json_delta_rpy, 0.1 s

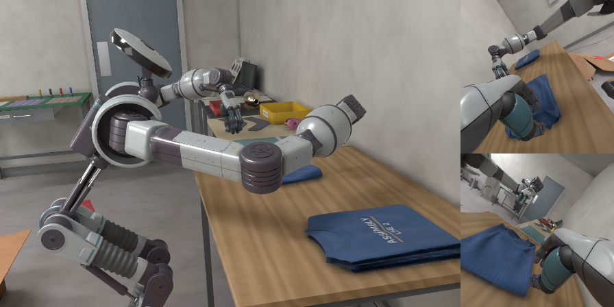R 784 -122 133, -4 33 -94, -12 93 34, 27, tips 21 34 153, 30 82 154, 6 82 155. L 524 213 155, 1 -8 -100, -26 96 -8, 32, tips 21 -32 153, 30 -84 155, 6 -85 154. Base. Camera 153 -1670 608, 18 94 -28, 98 -20 -5

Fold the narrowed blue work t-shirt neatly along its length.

{"right": {"position": {"x": 0.5, "y": -1.3, "z": 0.0}}}
